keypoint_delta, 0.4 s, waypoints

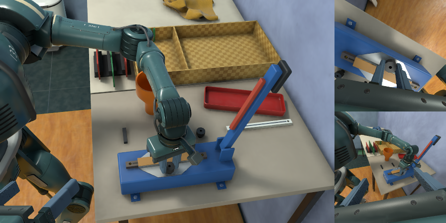R -182 488 274, 32 39 87, 91 -38 -17, 110. L 36 754 500, 0 100 1, -91 0 -42, 25. Base. Camera 847, 3 74 68, 100 -4 0

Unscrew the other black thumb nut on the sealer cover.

R500500500 L501498499532501480469501514 B500500500
